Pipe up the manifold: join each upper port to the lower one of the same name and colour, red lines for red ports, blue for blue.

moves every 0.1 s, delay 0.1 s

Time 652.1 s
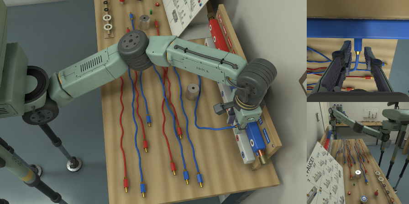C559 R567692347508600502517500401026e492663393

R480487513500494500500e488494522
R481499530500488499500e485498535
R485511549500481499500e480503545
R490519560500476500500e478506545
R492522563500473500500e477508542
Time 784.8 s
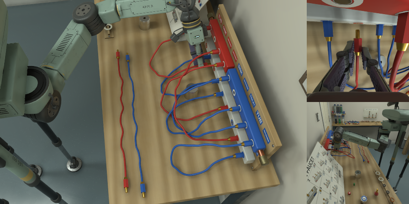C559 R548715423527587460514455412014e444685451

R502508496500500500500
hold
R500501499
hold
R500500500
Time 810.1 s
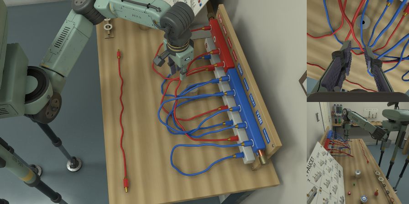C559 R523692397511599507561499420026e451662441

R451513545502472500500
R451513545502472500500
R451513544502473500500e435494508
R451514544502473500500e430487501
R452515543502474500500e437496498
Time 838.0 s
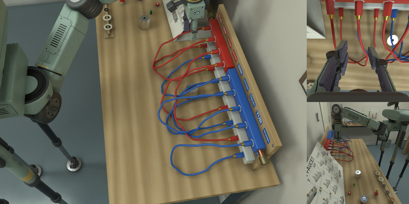C559 R535682433507600502518500402040e448654438

R460494494e465495511
R470496496e475497507
R480498497e483498504
R487499498
R493499499
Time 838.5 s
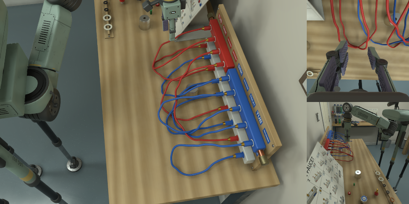C559 R518679430507600502518500402040e431651443

hold
hold
hold
hold
hold
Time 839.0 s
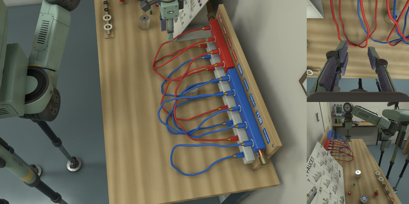C559 R517679430507600501518500402040e430651443

hold
hold
hold
hold
hold
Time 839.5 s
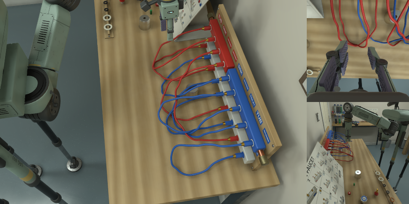C559 R517679430507600501518500402040e430651443

done
